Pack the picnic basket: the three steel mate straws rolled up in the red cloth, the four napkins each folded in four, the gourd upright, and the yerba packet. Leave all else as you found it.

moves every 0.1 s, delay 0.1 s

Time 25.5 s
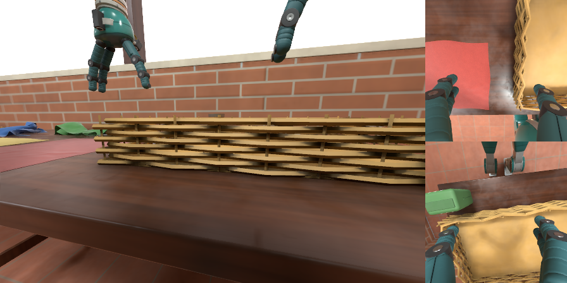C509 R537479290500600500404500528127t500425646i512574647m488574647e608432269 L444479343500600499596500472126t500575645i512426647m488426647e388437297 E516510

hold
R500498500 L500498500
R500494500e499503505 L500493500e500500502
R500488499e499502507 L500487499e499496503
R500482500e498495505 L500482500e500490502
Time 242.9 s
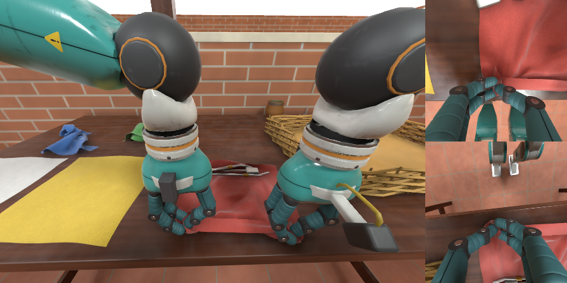C528 R533559285500600500400500504000t500494643i512506645m488507646e604480276 L488559289500600500600500496000t500506642i512494644m488493645e417479287 E500529

hold
R500500500
R499500500 L499501500
R495501501 L493502500
R490500501i500493497 L487501501t500494498
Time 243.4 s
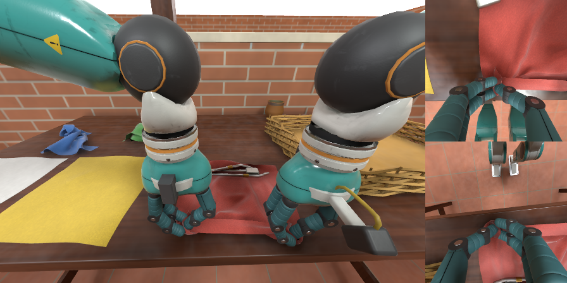C528 R532559285500600500400500504000t500494643i512506645m488507646e604480277 L488559289500600500600500496000t500506642i512494644m488493645e417479287 E500529

R490489502t500500499i500500499m500500499e491493507 L487490501t500501500i500498500m500499500
R493478503t500486501i500514501m500513500e495484506 L491479502t500515503i500485502m500486502
R498471507t500476502i500522501m500521500 L496471505t500524503i500477502m500477502
R500470511t500477502i500522501m500521501 L500470509t500522502i500479501m500479501
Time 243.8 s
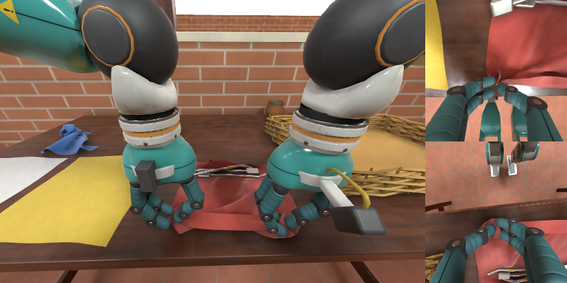C528 R529553286500600500400500504009t500487644i512512645m488513646e601478279 L483553290500600500600500496011t500514644i512486646m488486646e412476286 E500529

R501472518i500514501 L501472515i500488500
R501477524 L501477521i500495500
R501482528 L501482526
R501485531 L501485529
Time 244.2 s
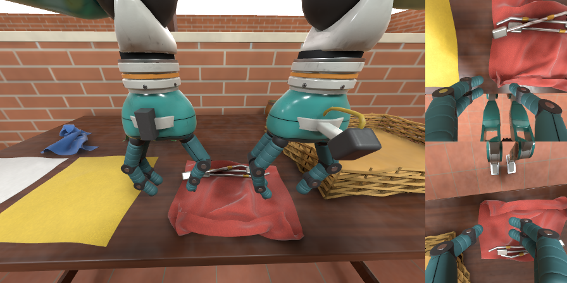C528 R529542295500600500400500504045t500468645i512530647m488530646e601470280 L483542297500600500600500496045t500532646i512470646m488470646e411468286 E500529

R502488533 L501489531
R502491533501500500500 L502491533
R502494533 L502494534
R502496533 L501496532
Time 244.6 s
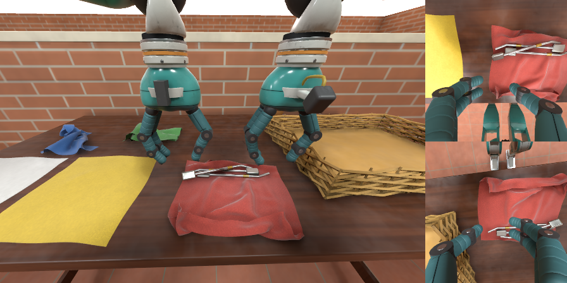C528 R530537309500600500400500504045t500468645i512530647m488530646e599468281 L484537311500600499600500496045t500532646i512470646m488469646e414466287 E500529

R501498527 L500498526
R501499519 L500499519
R501500510 L501499510
hold
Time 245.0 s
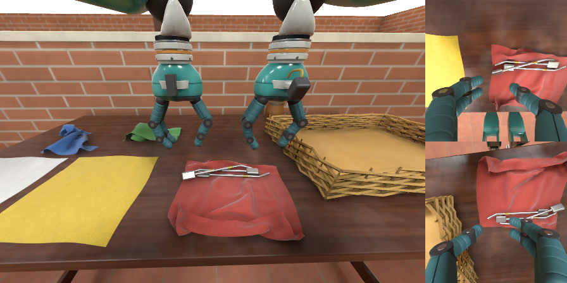C528 R530536320500600500400500504045t500468645i512530647m488530646e595468283 L484536321500600499600500496045t500532646i512470646m488469646e418466288 E500529

hold
L499500500
Rm500501500 Lt500499500
R500500500500497500500 L498502500500497499500t500496499i500503500m500503500
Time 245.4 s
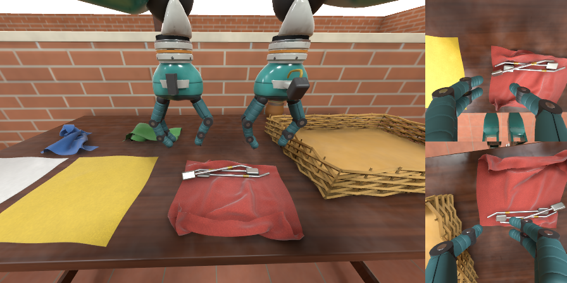C528 R530536320500600500400500504045t500468645i512530647m488530646e595468283 L484536322500600500600500496045t500532646i512470646m488469646e419466288 E500529

R500500500500493500500t500499500i500502500m500502500 L495503500500493499500t500497500
R499500500500489500500 L492505501500488500500t500497500i500502500m500502500
R499500501500486500500t500498500i500502500m500502500e498497501 L491507501500485500500t500493499i500505499m500505499e494499498
R500501501500485500500 L490507500500484500500t500499500i500501500m500501500
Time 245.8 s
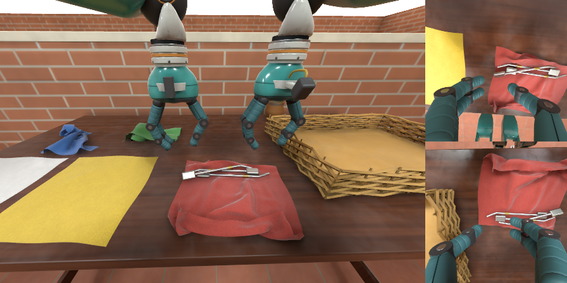C528 R530536320500600500400500491047t500467645i512532647m488532646e595468283 L482538322500600500600500509039t500528645i512473646m488472646e417467288 E500529

R500501501500485500500t500498500i500502500m500502500 L490506500500484500500t500496499i500504499m500504499
R500503501500485499500 L491508500500484500500t500499501i500502501m500502501
R499503501500484499500t500498500i500502500m500502500 L492508501500484500500t500499500i500501500m500501500
R499502500500484500500t500499500 L493507501500484500500t500494499i500504500m500504500
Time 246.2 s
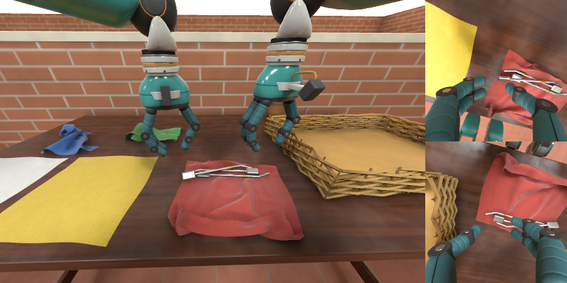C528 R530537321500600500405500468051t500466645i512533647m488533646e594468283 L477541322500600500594500533032t500524645i512476646m488475646e413467287 E500529

R499502500500485500500t500498500i500502500m500502500 L493507501500484500500t500496500i500504500m500504500
R499503500500485500500 L494508500500484500500i500504500m500504500
R499504500500485500500t500498500i500502500m500502500 L494508500500484500500t500497501i500504501m500504501
R499504501500485500500 L495508500500484500500i500504500m500504500
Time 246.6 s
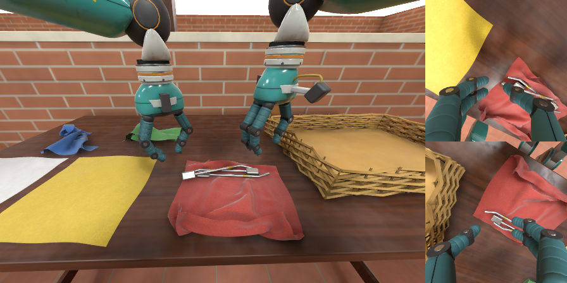C528 R530538321500600500415500447054t500464645i512535647m488535646e594469284 L475545322500600500583500555024t500520645i512480646m488479646e411469286 E500529

R499503501500484500500t500498500i500502500m500502500 L496508500500484500500t500496500i500505500m500505500
R499503500500484500500 L497509500500484500500t500498500i500502500m500502500
R499504500500485500500t500498500i500502500m500502500e499498501 L497509501500484500500t500496499i500503499m500503499
R499504500500485500500 L498508500500484500500t500497500i500503500m500503500
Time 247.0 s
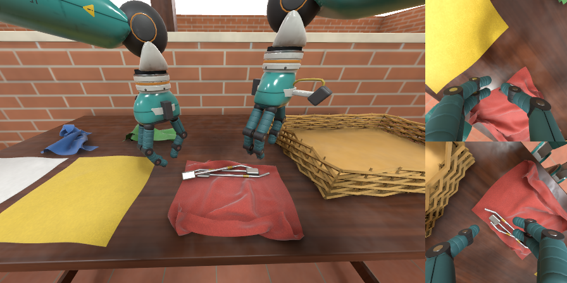C528 R529540321500600500430500428058t500462645i512536647m488537646e594470284 L473548322500600500567500574016t500517645i512484647m488483647e410471285 E500529

R499503501500485500500t500498500i500502500m500502500 L499508500500484500500t500499500i500501500m500501500
R500504500500485500500 L500508500500488500500t500495498i500504499m500504499
R500505500500484500500t500498500i500502500m500502500 L500509500500493500500t500499500i500501500m500501500
R499505500500484500500i500502500 L500509500t500496499i500503499m500503499
